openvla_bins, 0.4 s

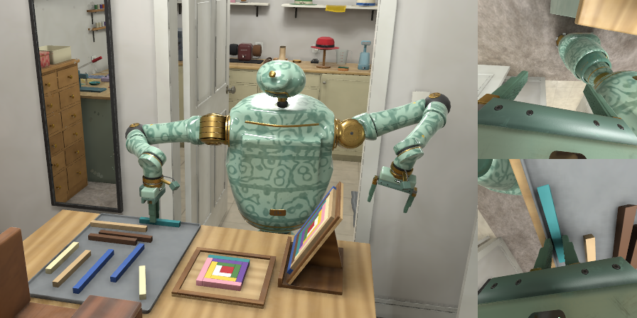R -290 200 1752, -2 94 33, -19 32 -93, 21. L 498 148 1702, -15 83 54, -94 -29 18, 110. Base. Camera 806, 2 -94 -33

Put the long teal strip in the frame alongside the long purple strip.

128 122 126 128 128 128 22 128 128 128 128 128 128 255 128 128 128
